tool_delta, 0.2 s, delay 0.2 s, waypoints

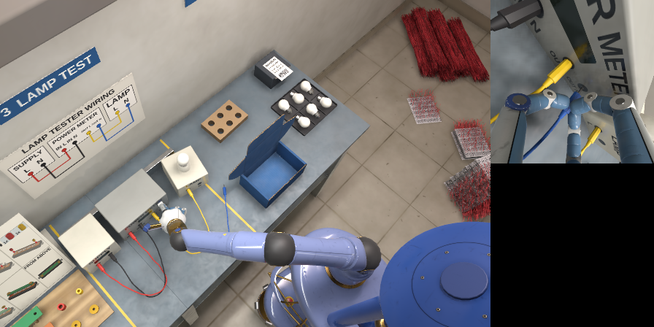R -192 1396 477, -30 72 62, 38 -50 78, 5, tips 0 -13 134, 5 3 129, -10 9 134. Base. Camera 1437, 6 90 44, 100 -7 0

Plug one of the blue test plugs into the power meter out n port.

R502500502500500500495t500507496i500500501m505494495 B500499500
